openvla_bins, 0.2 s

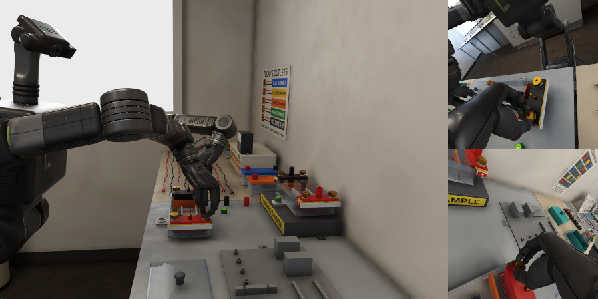R -52 171 946, -2 98 19, 72 15 -68, 15, tips 17 32 125, 24 60 126, 6 64 126, -10 40 66, -22 39 59. L -80 120 1183, -2 98 20, 68 -13 72, 11, tips 15 -33 124, 24 -61 125, 6 -59 125, -10 -40 66, -22 -40 59. Base. Camera 442, 3 -98 -19

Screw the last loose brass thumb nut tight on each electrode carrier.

128 127 128 128 128 128 2 127 127 128 129 129 128 128 128 128 128 128 128 128 128 128 128 128 128 128 128 128 56 128 130 128 129 127 128 128 125 128 128 128 128 128 128 128 128 128 128
